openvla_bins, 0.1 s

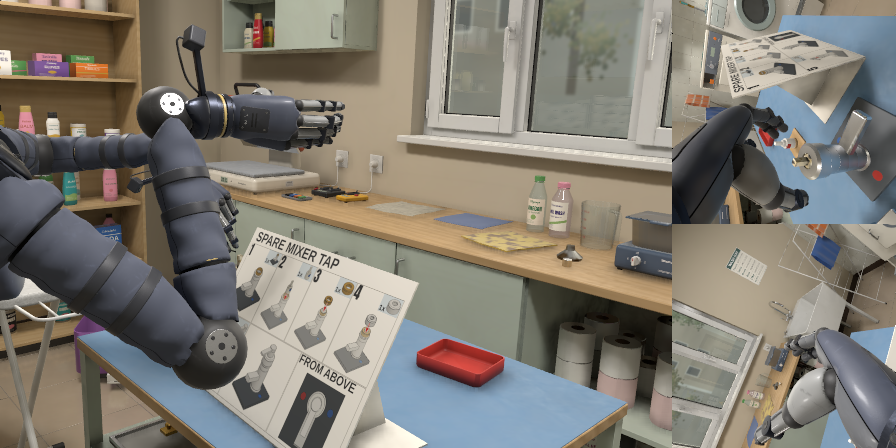R -51 -184 973, 39 -28 88, 91 27 -32, 96, tips 15 -12 123, 21 106 124, 4 106 125, -13 107 122, -28 104 102. L -235 32 1328, 39 82 41, -47 -20 86, 77, tips 14 -1 124, 24 -93 125, 6 -93 126, -10 -40 66, -22 -39 60. Base. Camera 527, 3 -98 -21

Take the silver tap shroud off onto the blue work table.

128 128 128 128 128 128 255 128 128 128 128 128 128 128 128 128 128 128 128 128 128 128 129 130 127 128 128 128 204 128 128 128 128 128 128 128 128 128 128 128 128 128 128 128 128 128 128
